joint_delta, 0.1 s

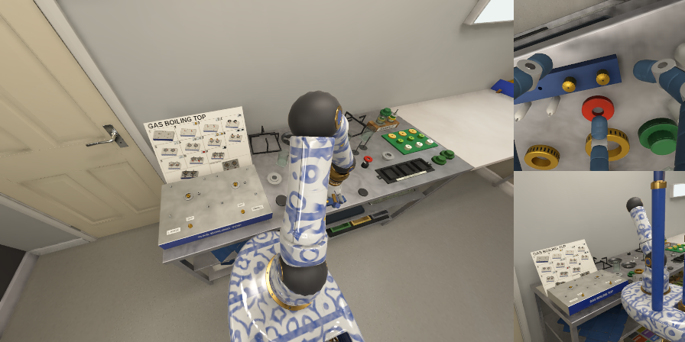R joints 11 32 -44 126 39 36 -125, 298 -274 913, 0 0 -100, 75 66 0, 78, tips 0 -55 147, 37 21 147, -37 22 147. Torso joints 576. Base. Camera 13 128 1595, 61 -19 -77, -31 -95 0

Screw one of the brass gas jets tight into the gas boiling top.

R500501500500500501501480t500509500i490494500m511494500 B500500500
